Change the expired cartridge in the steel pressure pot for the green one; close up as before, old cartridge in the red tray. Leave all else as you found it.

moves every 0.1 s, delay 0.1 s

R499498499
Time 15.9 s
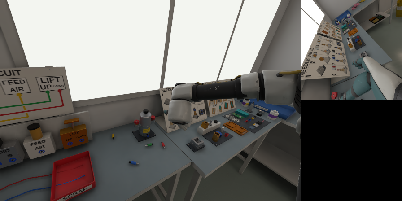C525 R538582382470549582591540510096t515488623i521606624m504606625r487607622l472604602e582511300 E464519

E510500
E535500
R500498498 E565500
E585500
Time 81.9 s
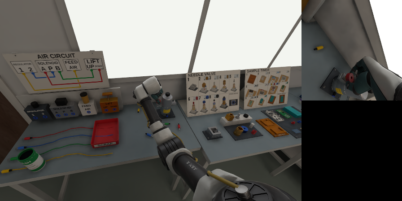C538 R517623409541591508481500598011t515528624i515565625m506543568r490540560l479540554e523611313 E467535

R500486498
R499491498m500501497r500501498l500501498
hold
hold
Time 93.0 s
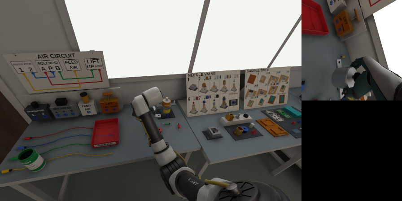C538 R502629388535591524443500582061t516509625i524585626m506586625r490542556l478542551e525626296 E467535

R496531496500504500500
R499521498
R499513498
R499505499
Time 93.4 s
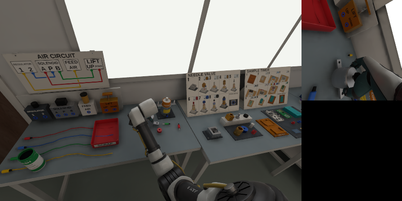C538 R501640387536591523446500584061t516509625i524585626m506586625r490542556l478542551e525628290 E467535

R499500499
R500499499t500515499i499492500m500492499
Rt501500500i500500501m500499500
Rt500498500i500502500m500502500
Rt500496500i500504500m500504500
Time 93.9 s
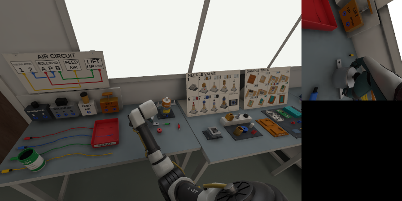C538 R501640387535591523446500584064t516507625i525587626m506587625r490542556l478542551e525628291 E467535

Rt500489500i500510500m500510500r500499502l500499501
Rt500485500i500514500m500514500r500498506l501498505
Rt500490500i499509500m500509500r500499505l500499504
Ri499502499l501498504
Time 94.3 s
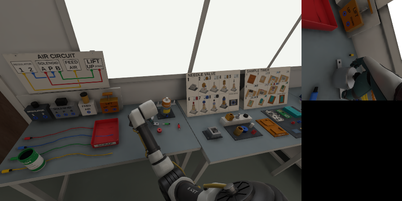C538 R501641387535591523446500584090t516494625i525600626m506599626r490541559l478540553e525629290 E467535

Rt500501500r500500502l501499504
Rm500499500r500500502l501499504
Rr500500502l500501503
Rr500500502l500500502
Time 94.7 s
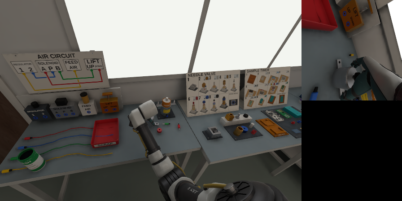C538 R501641387536591523446500584090t516494625i524599625m506600625r490541563l479539558e525629290 E467535

Rr500500502
R499496499r500500502
R499486498r500500502
R500476498
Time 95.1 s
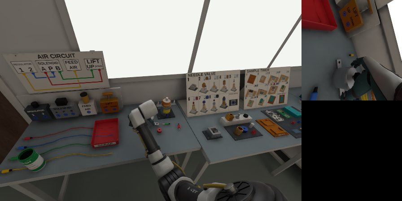C538 R501639387535591523446500584090t516494624i524599625m506599625r490541565l478539560e524628291 E467535

R500469499
R502466501t499506500i500494500m500494500
R512466509500496500500t499512500i500488500m500488500
R524470518500492500500t500507500i500496500m500499500
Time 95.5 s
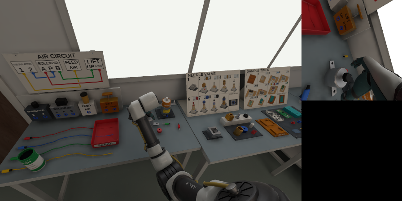C538 R503626389535591524444500583078t515500625i524593625m506594625r490541566l478539560e525625298 E467535

R533474525501489500500t500506501i500497501m500498500r500500499l500501499
R537479528501487499500t500503500i500497500m500496500r500499500l501500500
R539483530501485499500t500505500m500495500
R539487530501485500500t500513500i500493500m500493500r500500498l500500498
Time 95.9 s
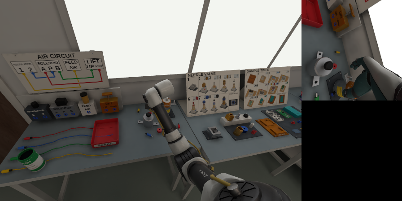C538 R518618401531590530430501571067t515506625i524588626m506589626r490540566l479539560e546616309 E467535

R537495528501488500500t500500499i500499500m500498500r500501500l500501500
R532504524500491500500t500503500i500497500m500496500
R518514514500494500500t500494500i500502500m500501500r500500502l500500501
R506519504t500496500
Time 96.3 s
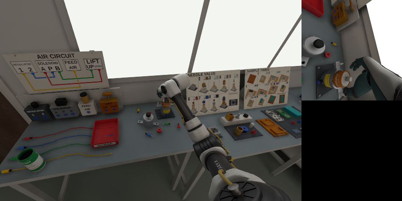C538 R530620411527590534420501560060t515510625i524585626m506585626r490541566l479540559e559608313 E467535

R500518499
R499512498
R500506498
hold
